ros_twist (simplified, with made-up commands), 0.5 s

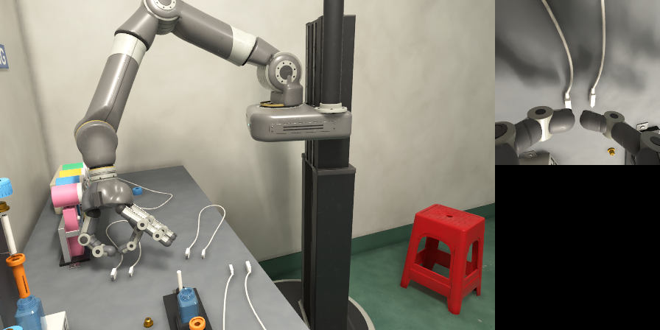R 505 374 49, -13 28 -95, -99 -4 12, 5, tips 0 -15 158, 30 125 157, 0 13 160, -30 125 157. Base. Camera 234 1105 462, -6 -96 -28, -100 7 -4

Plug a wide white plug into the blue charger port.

twist: {linear: {x: 0.013, y: 0.008, z: -0.008}, angular: {x: -0.10, y: 0.00, z: 0.09}}
gripper: {position: 0.005}
thumb: {thumb_x: 0.000, thumb_y: 0.000, thumb_z: 0.000}
index: {index_x: 0.000, index_y: 0.000, index_z: 0.000}
middle: {middle_x: 0.000, middle_y: 0.000, middle_z: 0.000}
ring: {ring_x: 0.000, ring_y: 0.000, ring_z: 0.000}
cmd_vel: {linear: {x: 0.000, y: 0.000}, angular: {z: 0.000}}
